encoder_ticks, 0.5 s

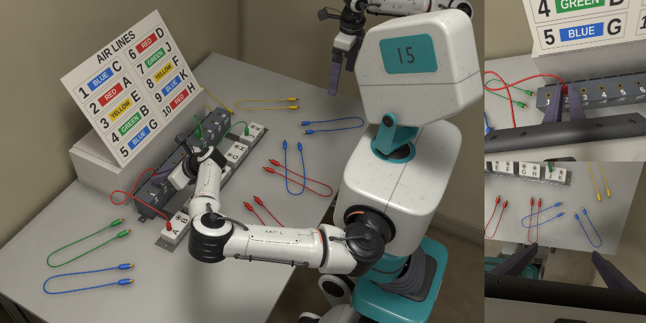R joints -4 122 37 114 -46 102 -139, 305 -317 304, 0 0 -100, 0 -100 0, 128. L joints 101 33 -111 98 -133 59 -96, 663 152 111, 75 1 -66, 1 -100 0, 13. Torso joints 310. Base. Camera -19 857 1173, 34 -60 -72, -87 -50 1
2006,3439,2473,3349,1520,3204,468,128,3201,2425,785,3159,534,2719,956,13,310,0,0,2048

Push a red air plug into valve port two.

2001,3442,2474,3345,1520,3202,466,128,3184,2422,779,3150,525,2710,961,0,309,0,0,2048
